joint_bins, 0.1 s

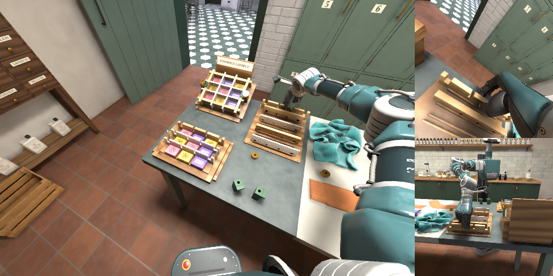R joints 93 49 -115 53 77 -45 49, 699 -471 53, -2 0 -100, 84 -54 -1, 7, tips 15 35 125, 23 57 126, 7 57 126, -10 40 62, -20 37 57. Torso joints 641. Base. Camera 130 -13 557, 62 -6 -78, -10 -99 0

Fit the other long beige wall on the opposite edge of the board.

133 130 130 131 127 123 127 0 128 128 128 128 128 128 128 128 128 128 128 128 128 128 128 128 128 128 128
